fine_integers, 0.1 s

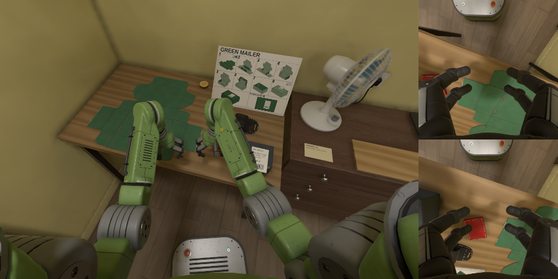R 483 -41 119, 0 7 -100, 0 100 7, 62, tips 18 -39 140, 18 39 140, -18 39 140, -18 -39 140. L 482 140 119, 0 -7 -100, 0 100 -7, 61, tips 18 39 140, 18 -38 140, -18 -38 140, -18 38 140. Base. Camera 103 -4 797, 55 -3 -84, -6 -100 0
48261,-4093,11912,-26,31391,1087,6155,1842,-3879,14027,1842,3876,14004,-1842,3876,14004,-1842,-3874,14004,48193,13985,11904,-72,31393,-1058,6109,1842,3867,14013,1842,-3843,14004,-1842,-3844,14005,-1842,3842,14005,0,0,0

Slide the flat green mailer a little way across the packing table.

48252,-4119,11914,-30,31390,1083,6154,1842,-3849,14016,1842,3852,13985,-1842,3852,13985,-1842,-3950,13985,48179,13951,11917,-77,31396,-1060,6161,1842,3940,14028,1842,-3875,14009,-1842,-3876,14009,-1842,3875,14009,45,94,-8
